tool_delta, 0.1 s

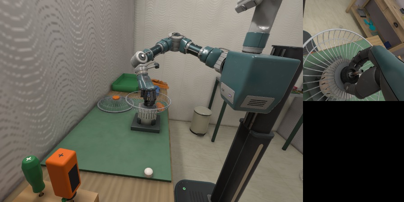R 9 314 673, 0 100 0, 50 0 -87, 35, tips 15 21 124, 23 71 125, 6 71 125, -10 43 56, -22 42 50. Base. Camera 464, 3 42 91, 100 -8 0

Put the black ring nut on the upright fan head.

R501500500500500502485t501508499i500495499m500497499r500500500l500500500 B500500500
